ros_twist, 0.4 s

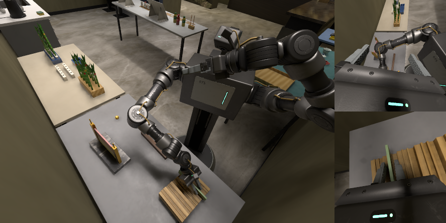R 532 115 49, 27 65 -71, 92 -38 0, 24. L 363 -69 630, -10 -82 -57, -88 34 -33, 110. Base. Camera 857 29 944, -63 -25 -74, -42 91 6

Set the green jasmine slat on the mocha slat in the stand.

right_twist: {linear: {x: 0.000, y: 0.000, z: -0.001}, angular: {x: 0.00, y: 0.00, z: 0.00}}
right_gripper: {position: 0.000}
left_twist: {linear: {x: 0.000, y: 0.000, z: 0.000}, angular: {x: 0.00, y: 0.00, z: 0.00}}
left_gripper: {position: 0.110}
cmd_vel: {linear: {x: 0.000, y: 0.000}, angular: {z: 0.000}}
